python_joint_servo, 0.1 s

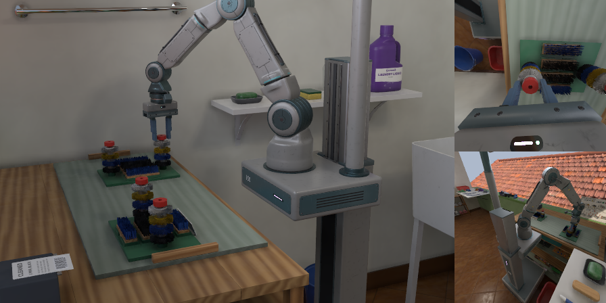R joints 54 23 7 111 -4 46 -140, 369 -347 1020, 0 -1 -100, 99 10 0, 41. Torso joints 574. Base. Camera 896 1451 1465, -38 -89 -26, -92 40 -2
arm.servo_j([0.943, 0.409, 0.126, 1.931, -0.076, 0.801, -2.450])
arm.gripper.move(0.041)
torso.move(0.574)
base.move(0.000, 0.000, 0.000)

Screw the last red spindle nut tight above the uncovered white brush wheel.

arm.servo_j([0.942, 0.407, 0.125, 1.930, -0.076, 0.803, -2.450])
arm.gripper.move(0.001)
